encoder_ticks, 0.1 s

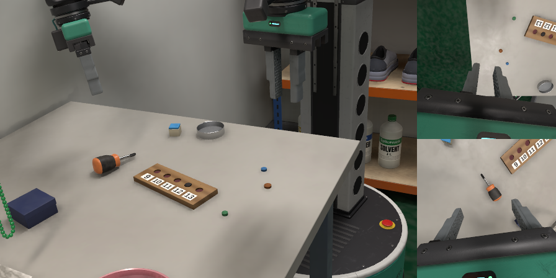R joints 66 26 -74 77 -105 82 -98, 674 -102 165, 1 19 -98, 56 82 16, 85. L joints 78 48 -91 94 81 -81 47, 615 286 194, 0 0 -100, 0 -100 0, 24. Torso joints 764. Camera 1194 647 463, -66 -60 -45, -63 77 -10
2801,2342,1204,2929,852,2976,933,85,2940,2599,1011,3119,2973,1129,2578,24,764

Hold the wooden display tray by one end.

2774,2330,1215,2915,845,2943,1027,85,2917,2549,1006,3085,2954,1149,2597,24,765
